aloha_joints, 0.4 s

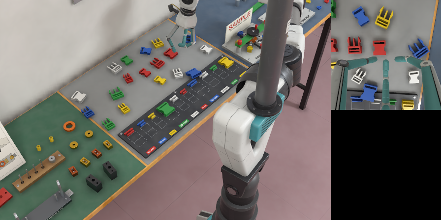R joints 82 71 -87 88 -96 77 -40, 549 -428 49, 12 -1 -99, -54 -84 -6, 43, tips 0 -34 199, 29 17 200, 14 -8 183. Torso joints 348. Camera -310 765 1362, 41 -51 -76, -79 -61 -1
[1.435, 1.238, -1.522, 1.531, -1.673, 1.343, -0.697, 0.24, 0.000, -0.034, 0.199, 0.029, 0.017, 0.200, 0.014, -0.008, 0.183, 0.348]

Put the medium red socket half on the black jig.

[1.432, 1.111, -1.532, 1.391, -1.680, 1.322, -0.717, 0.24, 0.000, -0.034, 0.199, 0.029, 0.017, 0.200, 0.013, -0.008, 0.183, 0.347]
